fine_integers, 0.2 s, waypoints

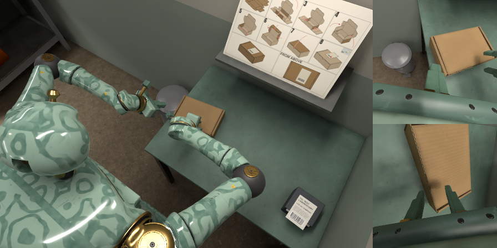R 557 -41 715, 49 7 -87, 86 12 50, 43. L 552 129 754, 63 -23 -74, -35 -93 -1, 0. Base. Camera 197 -344 1669, 33 32 -89, 58 -81 -8
55663,-4147,71451,17993,20790,5547,4274,55183,12871,75353,27785,-5141,10673,0,0,0,0

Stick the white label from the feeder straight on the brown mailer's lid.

55615,-4133,75689,18000,20791,5518,4274,55166,12874,75331,27788,-5139,10668,0,-10,-4,-1
